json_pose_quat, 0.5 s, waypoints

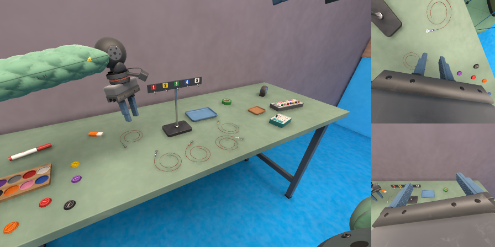R 496 -540 1377, 98 -6 -21, 0 -97 26, 110. L 701 -118 1027, -10 -11 -99, -65 76 -2, 30. Camera 140 -46 1318, 76 -39 -52, -46 -89 0
{"right": {"position": [0.496, -0.540, 1.377], "rotation": [0.102, 0.773, 0.081, 0.621], "gripper": 0.110}, "left": {"position": [0.701, -0.118, 1.027], "rotation": [0.068, 0.347, -0.935, 0.034], "gripper": 0.030}}

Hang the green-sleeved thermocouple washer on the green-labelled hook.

{"right": {"rotation": [0.103, 0.772, 0.081, 0.622]}, "left": {"position": [0.754, -0.085, 0.941], "rotation": [-0.165, 0.178, -0.970, -0.013]}}
